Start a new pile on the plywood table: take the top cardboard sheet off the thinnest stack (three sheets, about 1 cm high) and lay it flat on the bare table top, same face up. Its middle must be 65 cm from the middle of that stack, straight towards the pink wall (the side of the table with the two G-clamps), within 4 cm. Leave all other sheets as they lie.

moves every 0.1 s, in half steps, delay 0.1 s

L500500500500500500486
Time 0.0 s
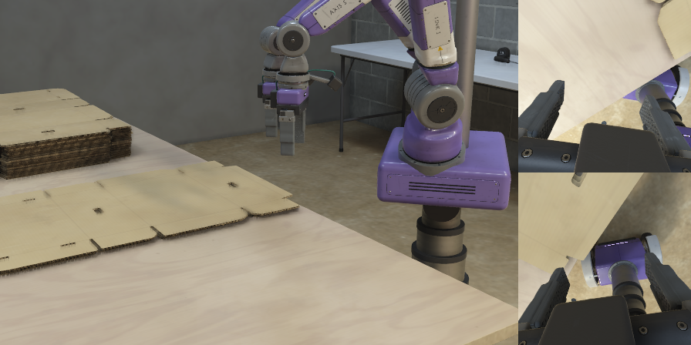C518 R510621720500600500526500597094e570524741 L516609635500600500526500597094e582513636

R503500504 L489516503502506505500
R504500509 L474540510505516516500
R509500521 L457560520507524524500
R514500533 L447568530508530532500
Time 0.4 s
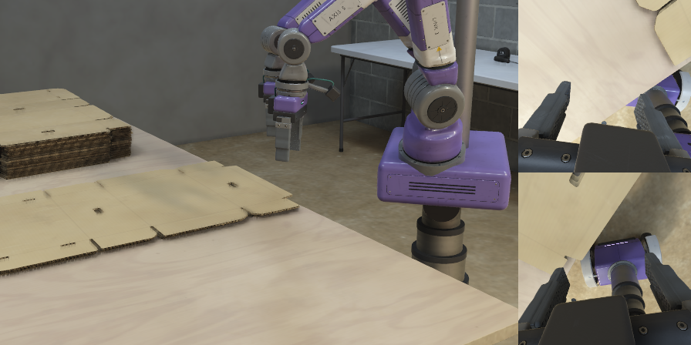C518 R510621721500600500526500597094e571523742 L513614637493600503534500594080e580514636

R520500546 L441568545509532537500
R524500555 L438562557511532543500
R528500564 L437550572510530547500
R531500572 L437538584509528549500
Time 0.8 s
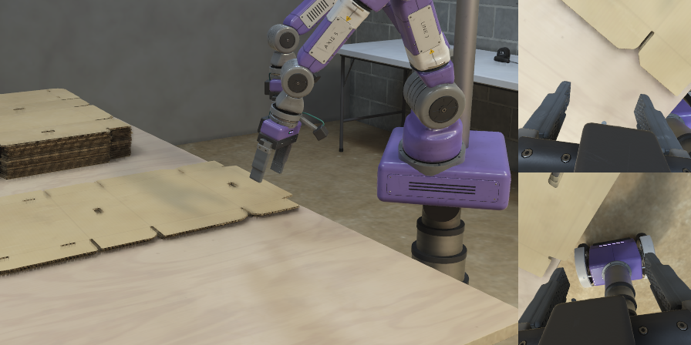C518 R514621729500600500526500597094e574521747 L502627645471595512551504586080e570517634

R534500579 L442524603508524551500
R537500582 L447512619507518552500
R537500585 L458502632504512550500
R538500588 L471496635499506547500e419532558
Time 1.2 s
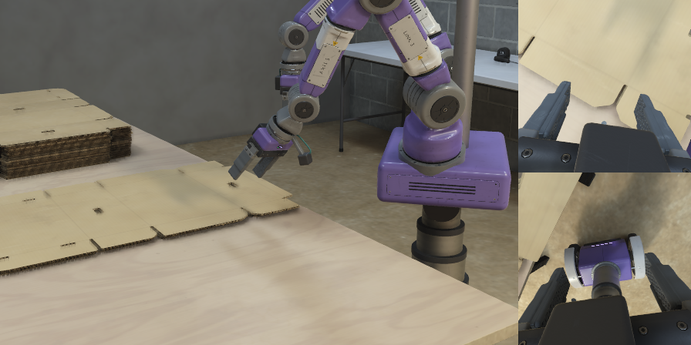C518 R521621746500600500526500597094e580517757 L489633666443578525561520576080e558523633

R538500588 L490494632493500544500e418536578
R537500585 L508496628487494539500e418540605
R537500585 L527500625483488534500e427546635
R535500581 L539506618478486531500
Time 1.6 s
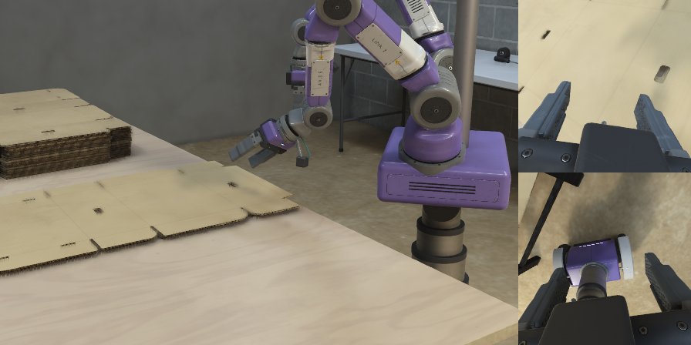C518 R529621764500600500526500597094e588515766 L487632694422558523552542574080e541530650

R532500573 L554512613473484528500
R530500565 L562514606469480526500
R527500559 L572520597465478522500
R522500551 L577526591461476520500e534584668
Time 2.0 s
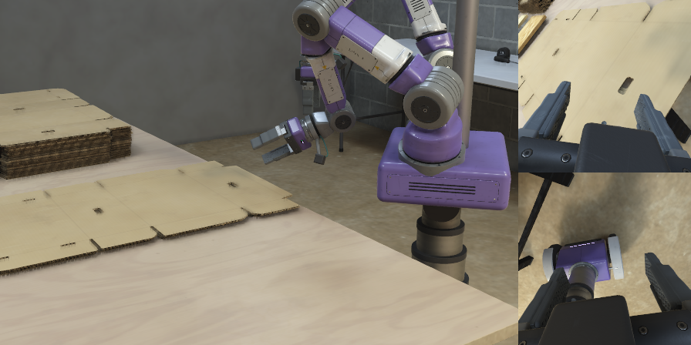C518 R537621781500600500526500597094e594515772 L499635721409541500530567568080e533543686

R516500537 L578532582456476517500e563586661
R510500524 L572536572453474515500e594574651
R507500513 L557538557452476512500e607572628
L540542543451478509500e598578599
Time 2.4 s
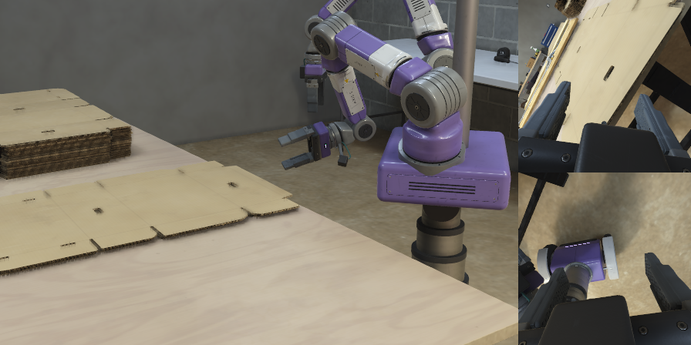C518 R540621788500600500526500597094e597515775 L513641736407527476512586549080e547559721

R500500500 L516546525452480508500e579588572
L491550511453482506500e564590549
L464552494460486503500e531590526
Re498500499 L439556478468490500500e494586503
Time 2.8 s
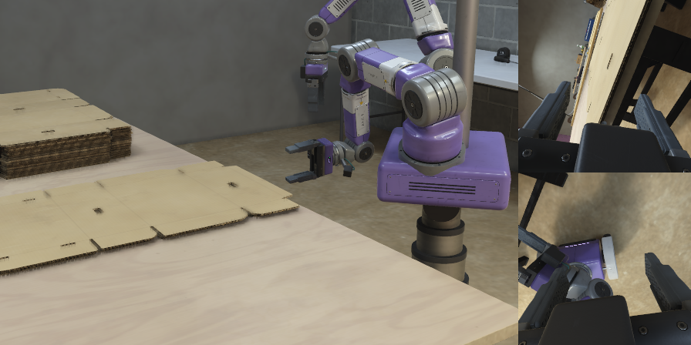C518 R541621789500600500526500597094e597515775 L517652742412506454500599512080e565578737

L420550462481494501500
R498500499 L411538455493498501500
L415520455
L427510459
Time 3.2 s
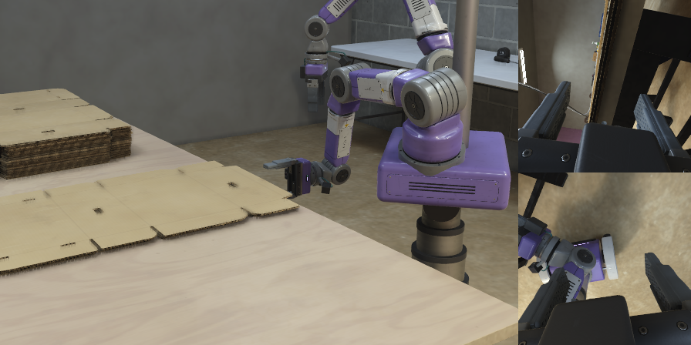C518 R540621789500600500526500597094e597515775 L502661735414499449499600500080e560592736

L441504467
L453502474
L469500482
hold
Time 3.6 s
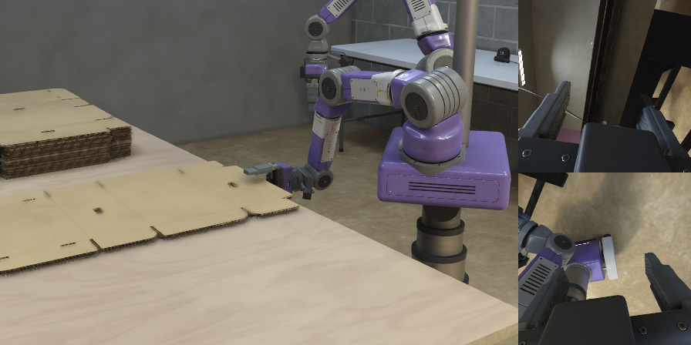C518 R540621789500600500526500597094e597515775 L489662728414500450500600500080e553593732

hold
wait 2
L500500500
L500504500
L500508500
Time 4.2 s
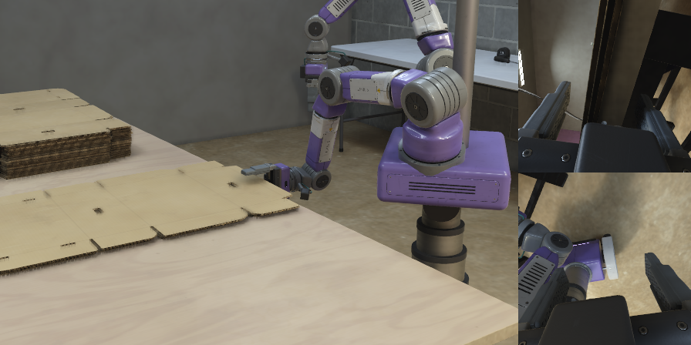C518 R540621789500600500526500597094e597515775 L487662727413500450500600500080e552593731

L500512500
L500512500
L500512500
L500510500
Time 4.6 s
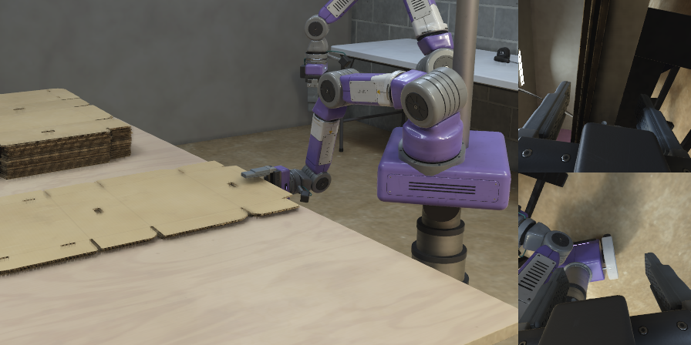C518 R540621789500600500526500597094e597515775 L487664727413500450500600500080e552595731

L500512500
L500512500
L500512500
L500512500
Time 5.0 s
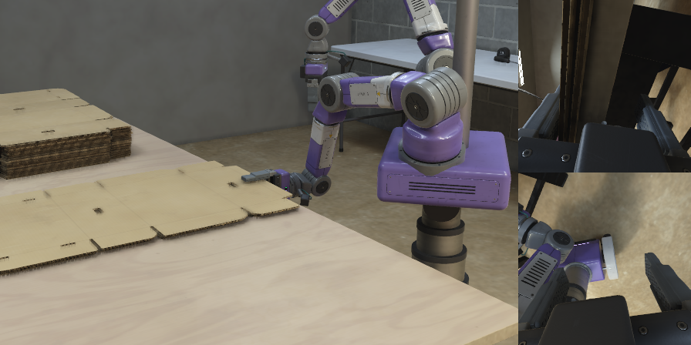C518 R540621789500600500526500597094e597515775 L487667727413500450500600500080e552598731

L500500500
hold
hold
hold
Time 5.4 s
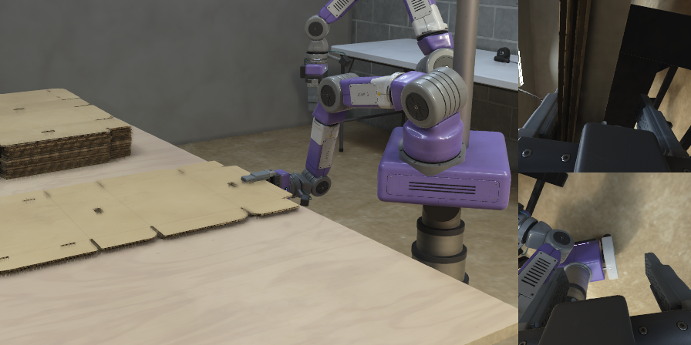C518 R540621789500600500526500597094e597515775 L487667727413500450500600500080e552598731

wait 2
L501502498
L502504501
L510504506
L523504513
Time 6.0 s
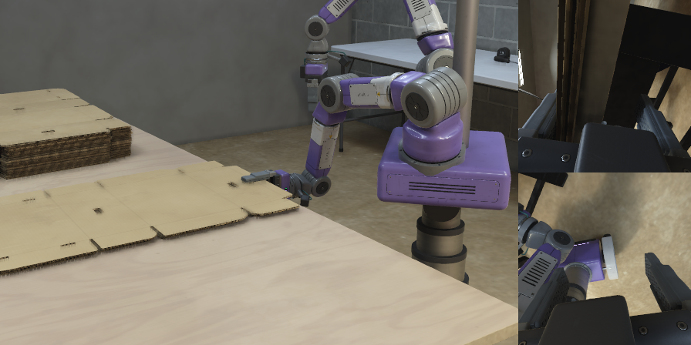C518 R540621789500600500526500597094e597515775 L487667727413500450500600500080e552598731

L537504520
L542504523
L545504525
L545504525
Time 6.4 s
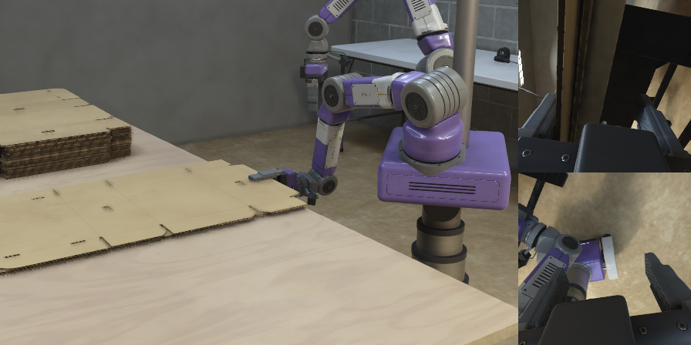C518 R540621789500600500526500597094e597515775 L493667730413500450500600500081e555598732

L541504525
L537502520
L526502515
L517502510
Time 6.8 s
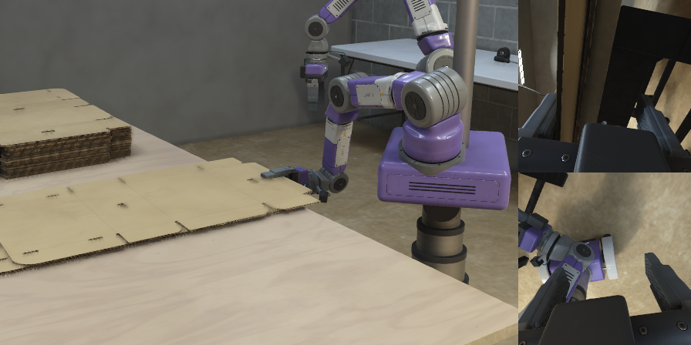C518 R540621789500600500526500597094e597515775 L501667735413500450500600500080e560598735

L510502506
hold
hold
hold
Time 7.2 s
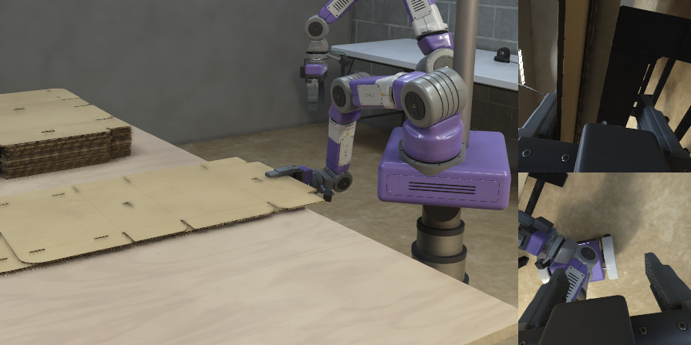C518 R540621789500600500526500597094e597515775 L503667736413500450500600500080e561599735

L500484500
L497466498500500500460
L495456497500500500460
L495462497500500500460
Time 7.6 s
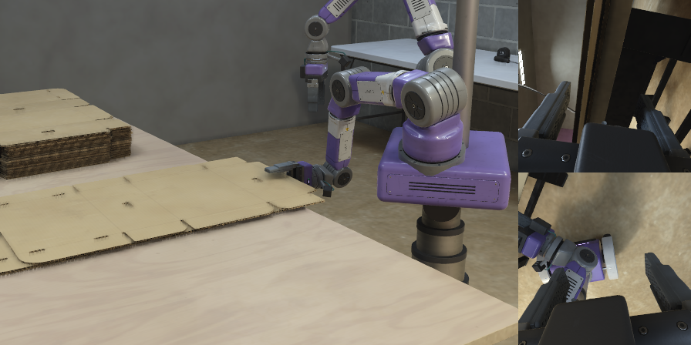C518 R540621789500600500526500597094e597515775 L503664736413500450500600500080e560595736

L497476498500500500460
L498490499500498500460
hold
L500500500500500500473
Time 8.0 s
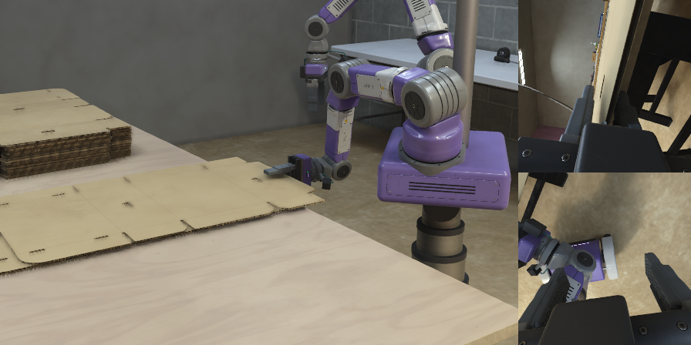C518 R540621789500600500526500597094e597515775 L502658736414500450500600500020e559589735

hold
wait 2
L500500500
L498486499499500502500
L497468498
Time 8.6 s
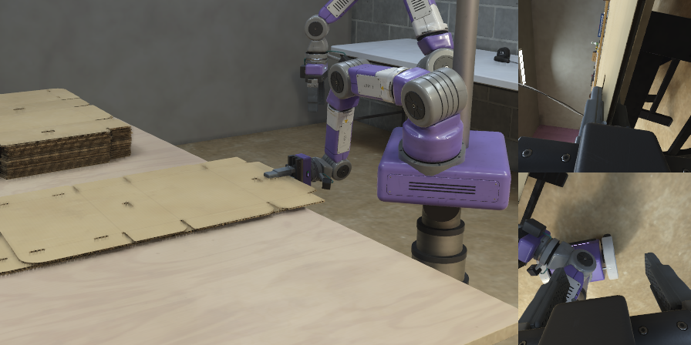C518 R540621789500600500526500597094e597515775 L502658735414500450500600500008e559589735

L490450490497500505500
L485440482494500510500
L480444478
L481456480
